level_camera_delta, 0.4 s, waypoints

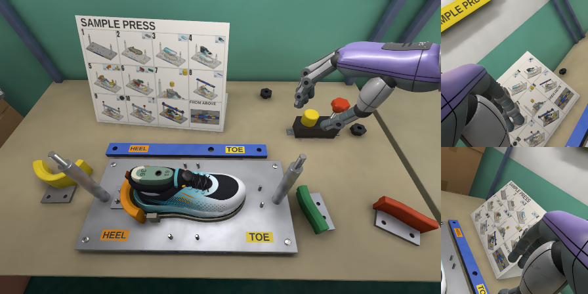R 149 224 229, -31 95 9, -67 -28 69, 37, tips 15 21 124, 21 72 125, 4 73 125, -13 73 121. L -313 178 209, 19 94 28, -54 34 -77, 34, tips 16 -8 124, 21 -57 125, 4 -57 125, -13 -60 122. Base. Head 0 54. Camera 495, 0 81 58, 100 0 0

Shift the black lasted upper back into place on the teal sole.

R659455481517524491500t500499500i500500499m500500500 L500500500500500500501t500500500m500500500 B500500500
